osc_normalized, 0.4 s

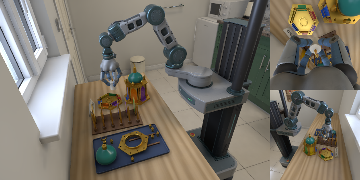R 572 -144 204, 0 1 -100, -27 96 1, 31, tips 0 -24 156, 26 0 157, 0 26 157, -24 0 157. Base. Camera 665 800 730, -20 -82 -54, -96 28 -7

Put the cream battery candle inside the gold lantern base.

[0.168, -0.441, -0.268, -0.002, 0.006, -0.187, 0.79, 0.000, 0.000, 0.000, 0.001, 0.006, -0.004, 0.000, 0.000, 0.000, 0.001, 0.006, -0.004, 0.000, 0.000, 0.000]
